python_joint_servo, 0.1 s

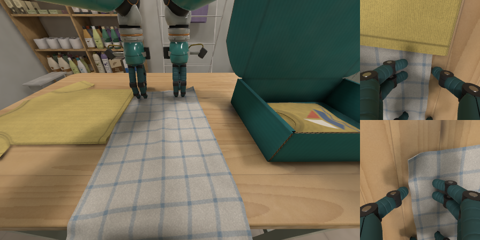R joints 95 4 -76 18 -91 82 31, 595 2 17, -3 0 -100, -100 -3 3, 39, tips 0 -28 145, 12 28 146, -12 28 146. L joints 84 33 -69 57 -99 85 45, 585 132 17, -3 0 -100, 100 7 -3, 40, tips 0 29 145, 12 -28 147, -12 -28 147. Torso joints 470. Base. Head 0 40. Camera 191 0 210, 77 0 -64, 0 -100 0
right.servo_j([1.661, 0.068, -1.330, 0.310, -1.591, 1.424, 0.539])
right.gripper.move(0.039)
right.move_thumb(0.000, -0.028, 0.145)
right.move_index(0.012, 0.028, 0.146)
right.move_middle(-0.012, 0.028, 0.146)
left.servo_j([1.464, 0.570, -1.196, 0.994, -1.731, 1.477, 0.777])
left.gripper.move(0.040)
left.move_thumb(0.000, 0.029, 0.145)
left.move_index(0.012, -0.028, 0.147)
left.move_middle(-0.012, -0.028, 0.147)
torso.move(0.470)
base.move(0.000, 0.000, 0.000)
head.move(0.000, 0.698)

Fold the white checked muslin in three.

right.servo_j([1.665, 0.047, -1.328, 0.264, -1.587, 1.427, 0.512])
right.gripper.move(0.038)
right.move_thumb(0.000, -0.026, 0.146)
right.move_index(0.012, 0.024, 0.146)
right.move_middle(-0.012, 0.024, 0.146)
left.servo_j([1.465, 0.564, -1.197, 0.981, -1.728, 1.480, 0.768])
left.gripper.move(0.038)
left.move_thumb(0.000, 0.026, 0.146)
left.move_index(0.012, -0.024, 0.147)
left.move_middle(-0.012, -0.024, 0.147)
torso.move(0.469)
